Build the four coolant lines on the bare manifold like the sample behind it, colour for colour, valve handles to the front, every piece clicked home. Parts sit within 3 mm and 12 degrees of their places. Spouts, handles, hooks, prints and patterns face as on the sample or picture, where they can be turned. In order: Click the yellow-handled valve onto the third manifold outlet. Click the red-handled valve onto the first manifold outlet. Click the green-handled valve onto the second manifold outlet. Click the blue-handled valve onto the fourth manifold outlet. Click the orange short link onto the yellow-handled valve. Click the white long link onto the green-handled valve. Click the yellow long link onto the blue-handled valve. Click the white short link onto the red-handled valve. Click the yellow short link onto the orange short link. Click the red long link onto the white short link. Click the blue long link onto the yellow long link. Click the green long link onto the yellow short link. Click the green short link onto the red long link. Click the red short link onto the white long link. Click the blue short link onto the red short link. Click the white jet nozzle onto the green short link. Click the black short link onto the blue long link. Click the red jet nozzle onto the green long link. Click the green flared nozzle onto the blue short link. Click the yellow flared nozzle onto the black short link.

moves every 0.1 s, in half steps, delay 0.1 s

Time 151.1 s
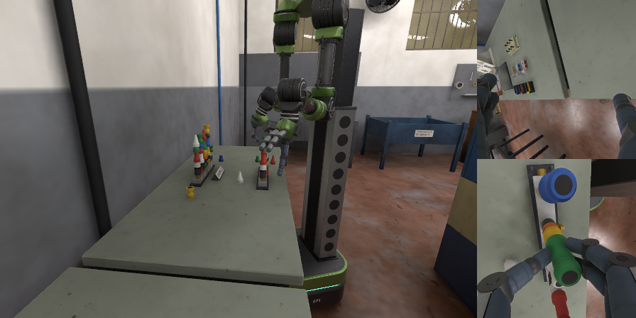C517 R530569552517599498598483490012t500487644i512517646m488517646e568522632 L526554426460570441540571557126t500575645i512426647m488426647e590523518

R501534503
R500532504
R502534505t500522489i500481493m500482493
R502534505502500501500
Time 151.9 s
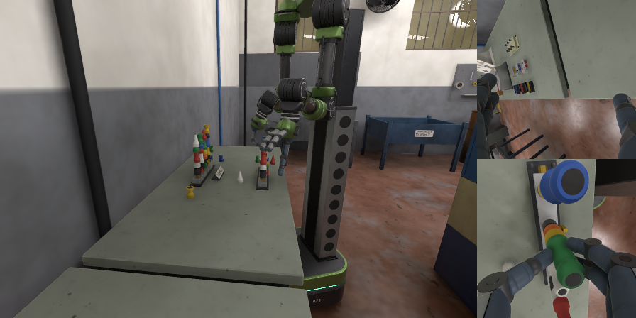C517 R530573552517599497598483490012t500489643i512519645m488518645e568522632 L527554426459570441540572557126t500575645i512426647m488426647e590522518

R503494504
hold
hold
hold
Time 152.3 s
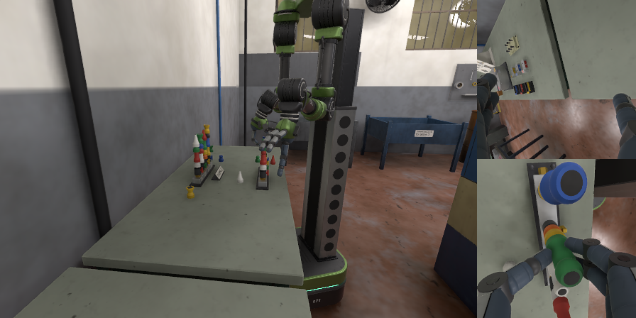C517 R530573553517599498598483490012t500488644i512517646m488518645e568522633 L526554426460570441540571557126t500575645i512426647m488426647e590523518

hold
Rt500512495i500491497m500491497
R502498501t500501500i500500501m500500501
Rt500499500i500501500m500501500
Rt500497500i500502500m500502500
Rt500497499i500503499m500503499
R502498501t500489500i500508500m500509500
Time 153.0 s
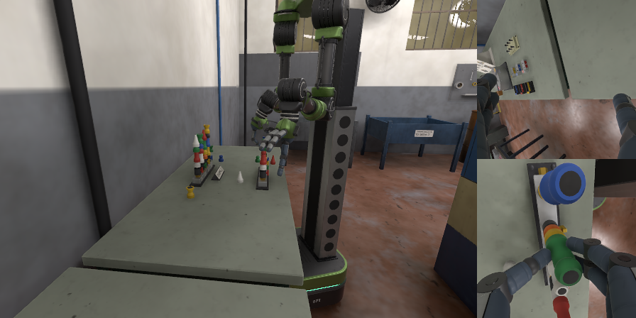C517 R530572553517599498598483490016t500486644i512519647m488519646e568522633 L526553426460570441540571557126t500575645i512426647m488426647e590523518

R502486501t500485501i500514500m500514500
R502468501i500509500m500509500
R503440504i500504500m500503500
R504422506
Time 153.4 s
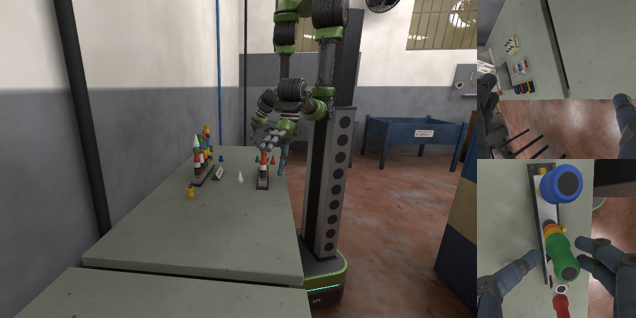C517 R530570553517599498598483490041t500472645i512530647m488531646e568522632 L526554426460570441540571557126t500575645i512426647m488426647e590523518

R504420522500498500500t500498500
R508432545
R513456581500496500500
R517480612
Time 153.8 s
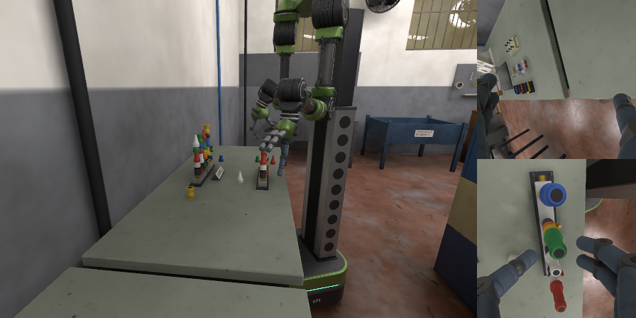C517 R531558555516599498598484491044t500469645i512530646m488530646e568522633 L526554426460570441540571557126t500575645i512426647m488426647e590523518

R517508633501496503500
R516530641
R509556635
R503576625
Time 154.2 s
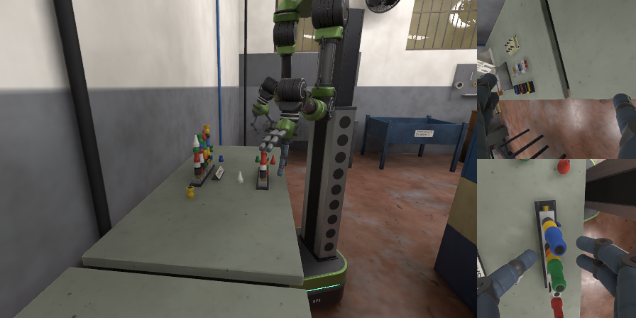C517 R533558574516599498598484493044t500469645i512530646m488530646e577518650 L526553426459570441540572557126t500575645i512426647m488426647e590523518

R495594614
R488604606501502503500
R486608603
R483608599500504504500
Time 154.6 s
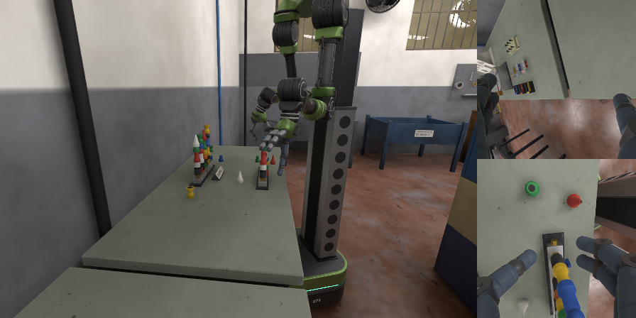C517 R532572594516599499598484493044t500469645i512530646m488530646e594511661 L526553426459570441540572557126t500575645i512426647m488426647e590523518

R487604588
R488598572
R491580547501502503500
R495560527
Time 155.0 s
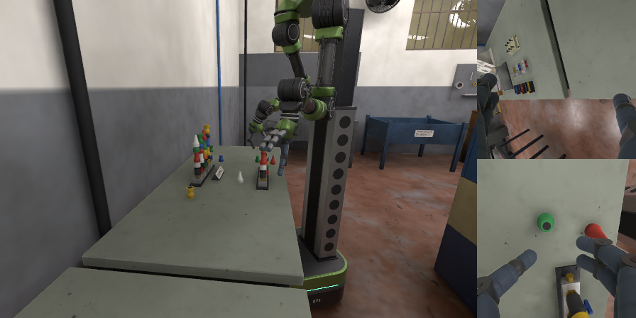C517 R529589609515599498599485491044t500469645i512530646m488530646e608508652 L526553426459570441540572557126t500575645i512426647m488426647e590523518

R496534512
hold
R499504502
hold
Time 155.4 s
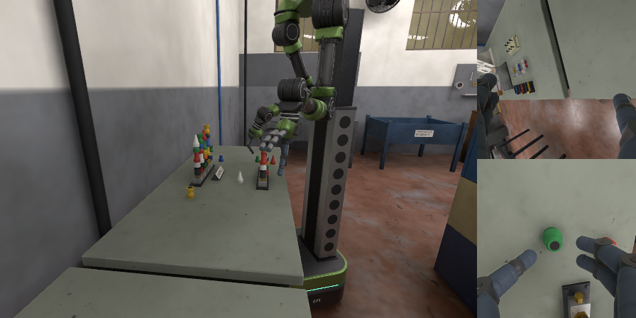C517 R528597612514599499599486490044t500469645i512530646m488530646e610508648 L526553426460570441540572557126t500575645i512426647m488426647e590523518

hold
R500522500t500503500i500496500m500497500
R500542500t500504500i500495500m500496500
R500552500
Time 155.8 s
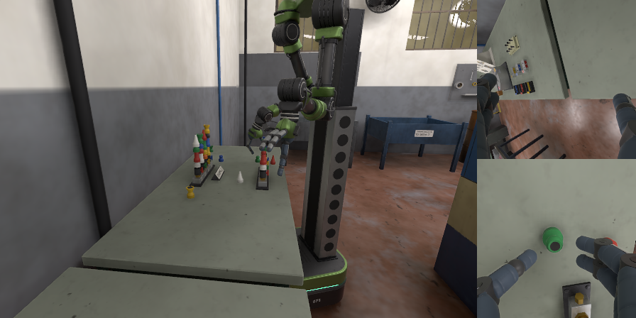C517 R528597612514599499599486490043t500469645i512530646m488529646e609509648 L526553426459570441540572557126t500575645i512426647m488426647e590523518

R498548499t500504500i500495500m500496500
R500532500t500504500i500495500m500496500
Rt500504500
Rt500504500i500495500m500496500
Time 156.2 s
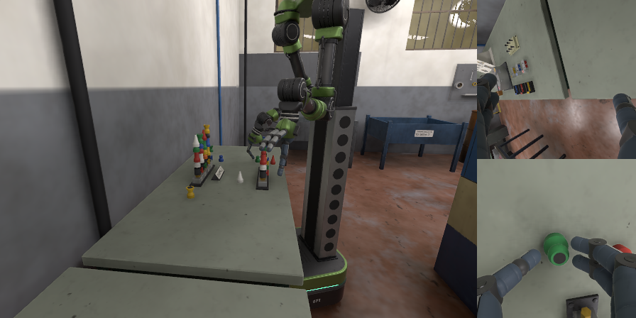C517 R528605612514599499599486490032t500474645i512524646m488524646e607510647 L526553426460570441540572557126t500575645i512426647m488426647e590523518

Rt500504500i500495500
Rt500504500m500496500
Rt500504500i500495500
Rt500504500i500495500m500496500
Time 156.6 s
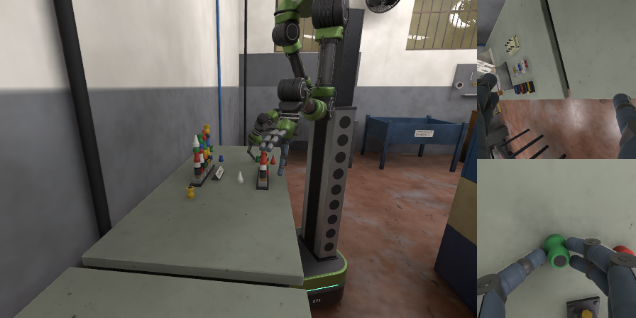C517 R528606612514599499599486490023t500479645i512518646m488521646e607510647 L526553426459570441540572557126t500575645i512426647m488426647e590523518

Rt500504500i500495500
Rt500504501i500495500m500496501
Rt500499501i500500499
Rt500498500i500500499m500496500
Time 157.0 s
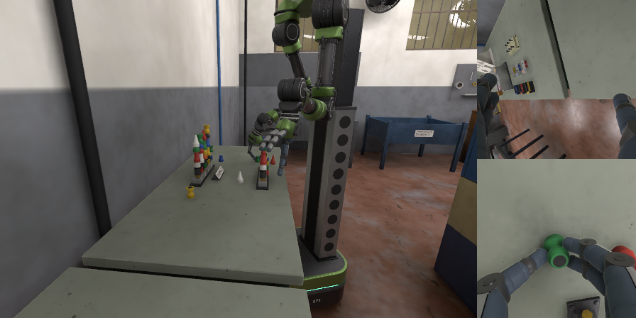C517 R528606612514599499599486490016t500482646i512515647m488517646e607510647 L526553426460570441540572557126t500575645i512426647m488426647e590523518

Rm500494500
Rm500494500
Rt500511496i500494498m500494497
Rt500519493i500488496m500490495
